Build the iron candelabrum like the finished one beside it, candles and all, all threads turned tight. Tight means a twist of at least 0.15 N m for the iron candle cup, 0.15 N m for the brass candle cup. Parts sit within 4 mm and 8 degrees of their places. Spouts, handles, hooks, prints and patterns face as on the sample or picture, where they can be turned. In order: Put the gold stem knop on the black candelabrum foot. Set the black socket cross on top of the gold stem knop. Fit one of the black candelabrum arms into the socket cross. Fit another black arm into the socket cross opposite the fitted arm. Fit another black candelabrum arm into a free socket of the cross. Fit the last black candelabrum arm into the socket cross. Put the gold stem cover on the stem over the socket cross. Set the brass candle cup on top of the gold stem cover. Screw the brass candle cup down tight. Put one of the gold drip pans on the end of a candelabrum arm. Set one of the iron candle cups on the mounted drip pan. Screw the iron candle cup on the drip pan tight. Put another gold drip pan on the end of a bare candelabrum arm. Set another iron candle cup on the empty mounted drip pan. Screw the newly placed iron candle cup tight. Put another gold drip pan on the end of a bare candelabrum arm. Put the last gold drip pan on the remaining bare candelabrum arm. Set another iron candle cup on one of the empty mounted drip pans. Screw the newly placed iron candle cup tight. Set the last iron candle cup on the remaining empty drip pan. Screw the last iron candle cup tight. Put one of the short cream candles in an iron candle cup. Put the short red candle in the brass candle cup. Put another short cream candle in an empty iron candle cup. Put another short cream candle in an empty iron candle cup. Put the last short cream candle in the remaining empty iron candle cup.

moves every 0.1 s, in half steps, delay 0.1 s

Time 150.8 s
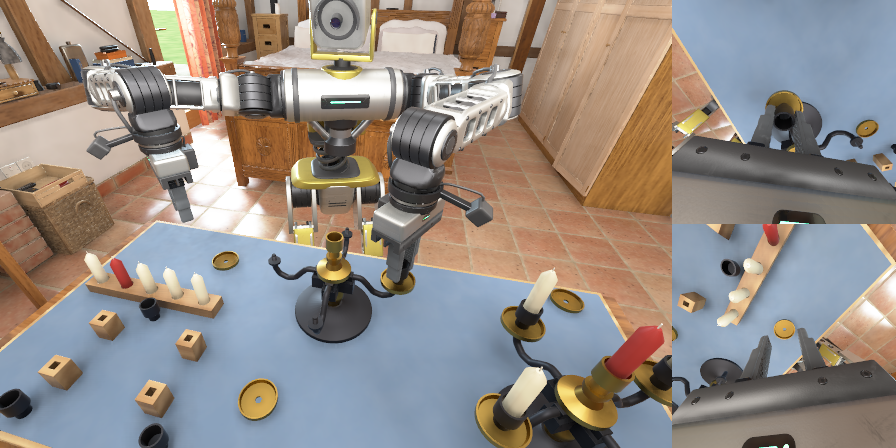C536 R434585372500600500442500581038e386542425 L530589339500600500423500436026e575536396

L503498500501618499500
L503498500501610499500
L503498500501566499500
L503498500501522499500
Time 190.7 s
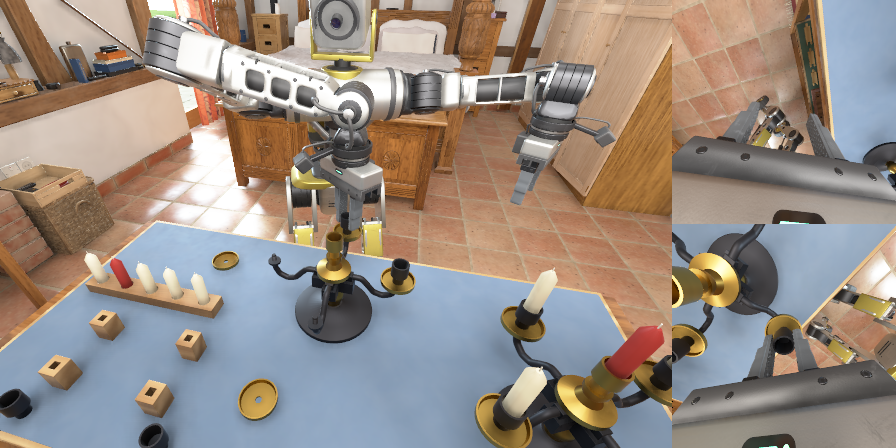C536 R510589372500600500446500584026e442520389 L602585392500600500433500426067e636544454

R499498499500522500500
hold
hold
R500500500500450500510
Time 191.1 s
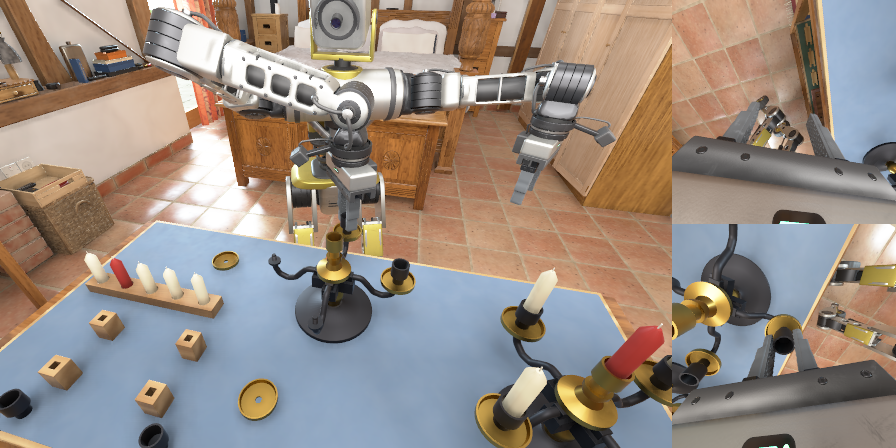C536 R510589372500600500464500593026e443517390 L602585392500600500433500426067e636543454

R500500500500400500500
R500500500500384500500e493522490
R500500500500384500500
R500500500500384500500
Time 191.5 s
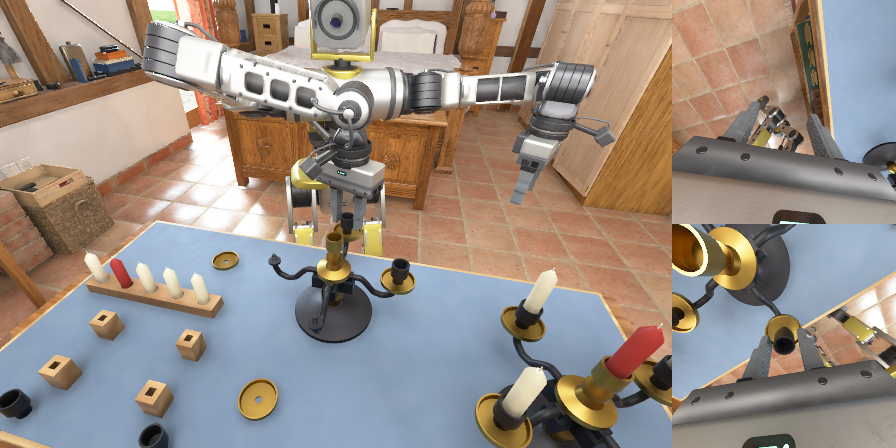C536 R510589372500600500412500547036e441521388 L602585392500600500433500426067e636543454

R500502500501384501500e496520493
R499502501501384501500
R501500501500384500500
R500500500500384500500e497516494
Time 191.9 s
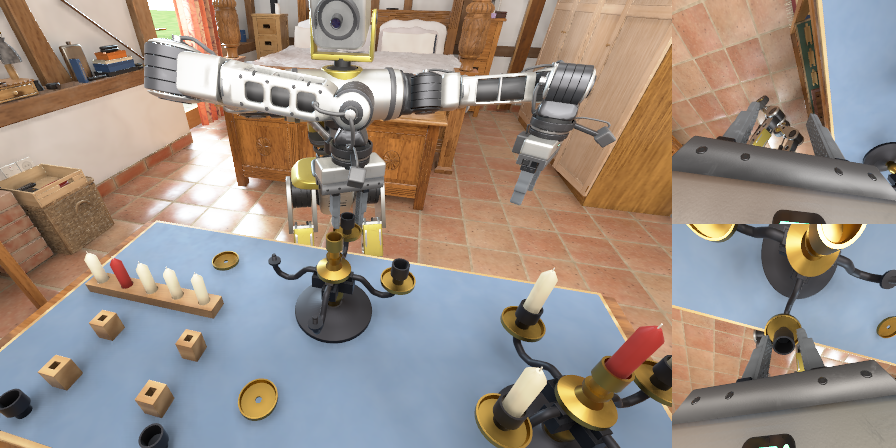C536 R510589372500600500408500461036e440526387 L602585392500600500433500426067e636544454

R500500500500382500500
R500500500501382499500
R500502500501384499500e496516496
R500500500500384500500
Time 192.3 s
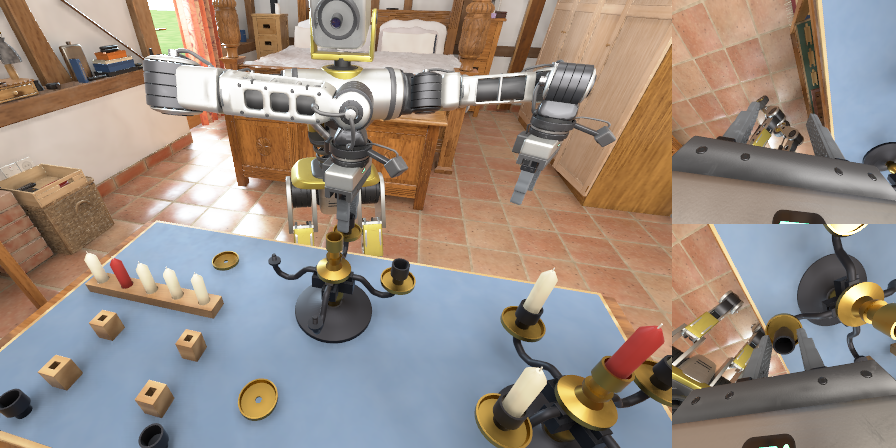C536 R510589372500600501473501404036e439531385 L602585392500600500433500426067e636543454

R500500500500384500500
R500500500500384500500e500512497
R500500500500384500500
R500500500500384500500
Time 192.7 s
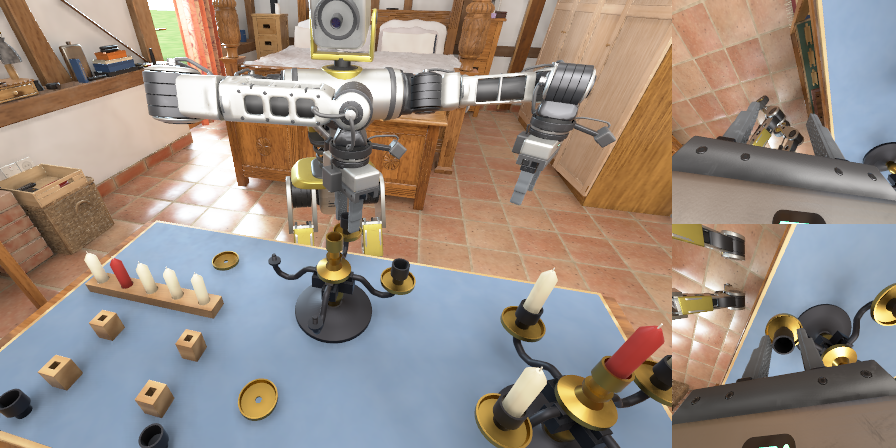C536 R510589372500600500558500418036e439534384 L602585392500600500433500426067e636543454

R500500500500384500500
R500500500500382500500e503510497
R500500500500382500500
R500500500500384500500
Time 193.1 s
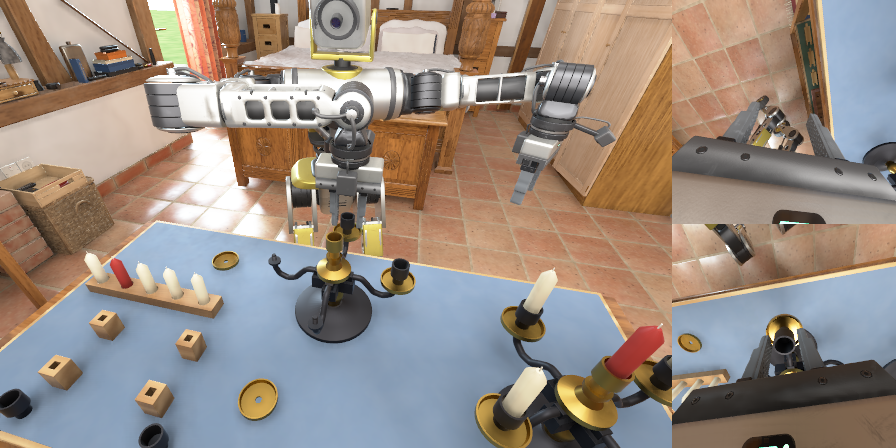C536 R510589372500600500600500494036e439538384 L602584392500600500433500426067e636543454

R500500500501384499500e499510499
R500500500501384499500
R500500500500400500464
R500502500500482500500e500498500
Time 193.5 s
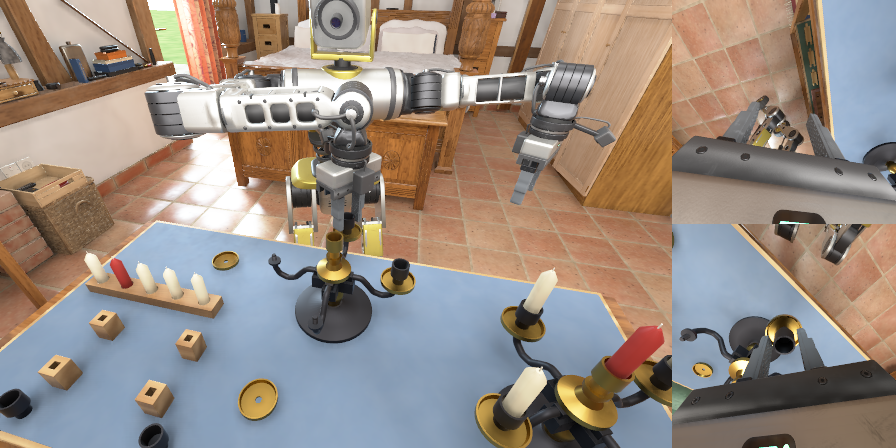C536 R510589372500600500569500573036e439540383 L602585392500600500433500426067e636543454

R500500500500570500500
R500500500500608500500
R500500500499614501500e500488503
R500500500499616501500
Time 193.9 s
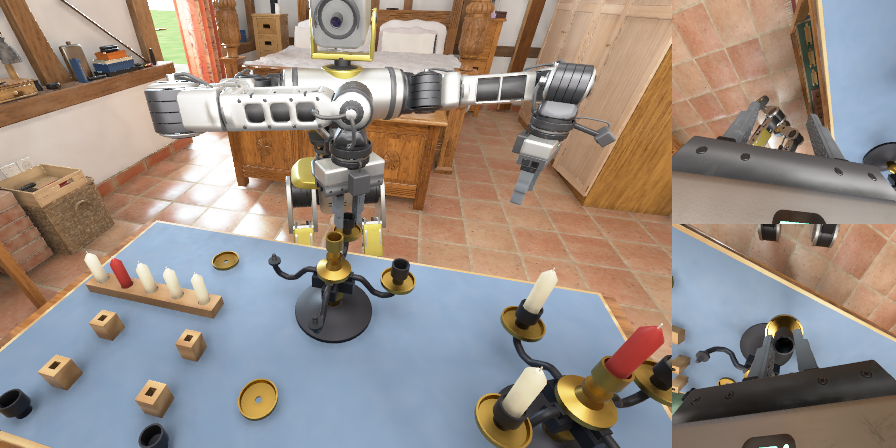C536 R510589372500600500595500532026e439540383 L602585392500600500433500426067e636543454

R500500500500616500500e500486503
R500500500500616500500
R500500500500616500500
R500500500500614500500e502482504
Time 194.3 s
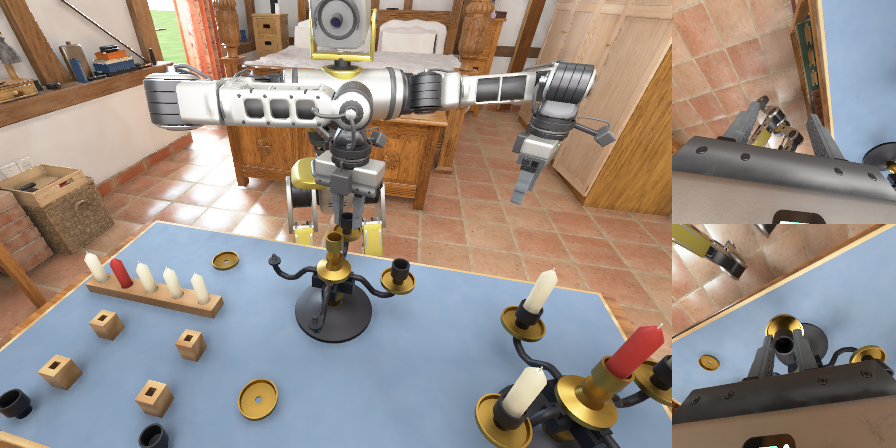C536 R510589372500600500585500447026e439537384 L602585392500600500433500426067e636543454

R500500500500614500500
R500500500500616503500
R500500500500616503500e502482504
R500500500500616500500
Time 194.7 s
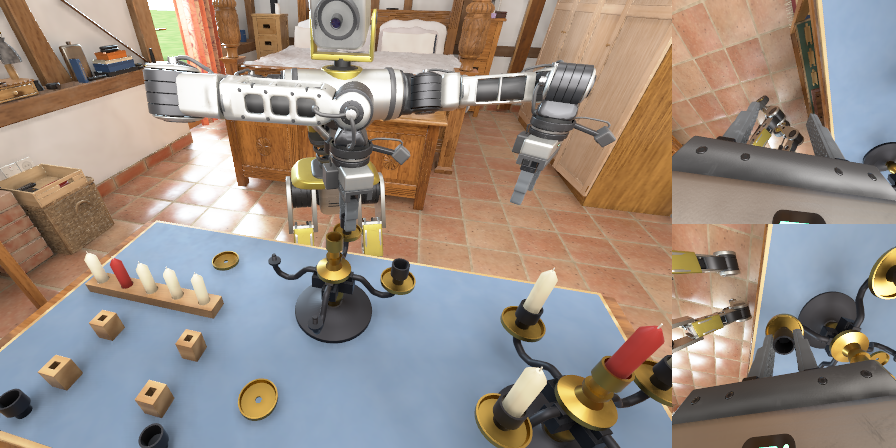C536 R510589372500600500513500401026e439534384 L602585392500600500433500426067e636544454

R500500500500616500500
R500500500500614500500e503480506
R500500500500614500500
R500500500500616500500
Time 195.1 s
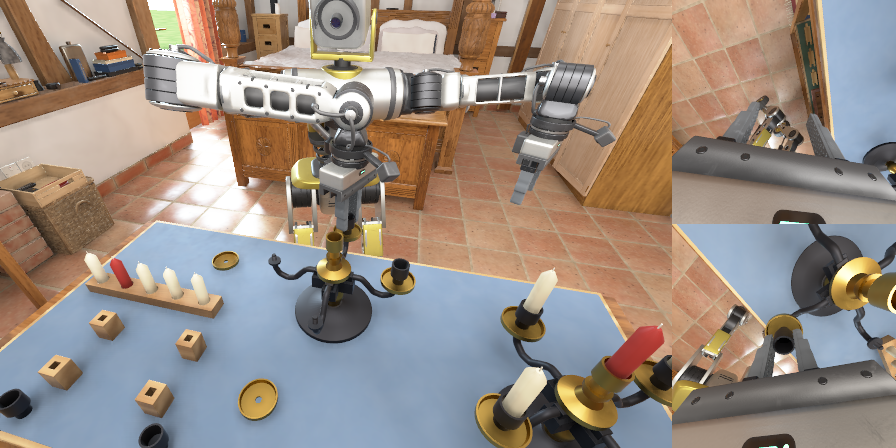C536 R510589372500600500432500427026e440530386 L602585392500600500433500426067e636543454

R500500500499616501500e504478507
R500500500499616501500
R500498500500616500500e506476508
R499498499500616500500
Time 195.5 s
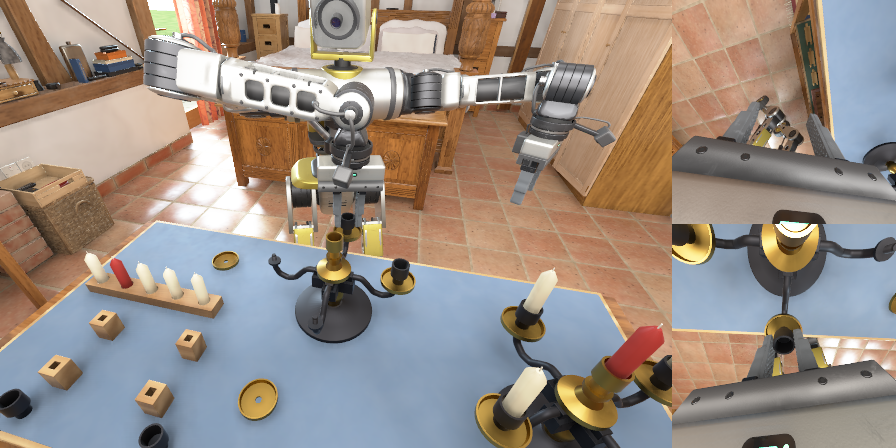C536 R510589372500600500400500506027e441525387 L602585392500600500433500426067e636543454

R499500499500616500500
R497500500499618501500e509474511
R499500501500612503500
R499500501501568501500
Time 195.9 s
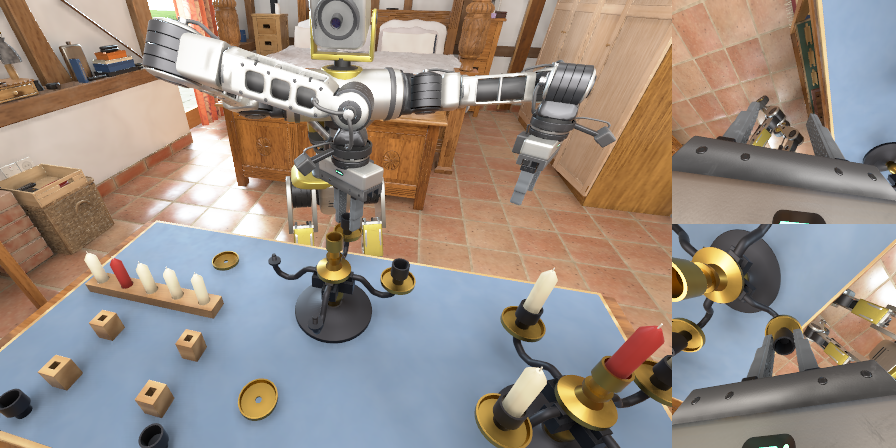C536 R510589372500600500441500581027e442520389 L602585392500600500433500426067e636543454

R499500501500524500500
hold
hold
R499500501500496500500
R497500500500492500500 L500500500
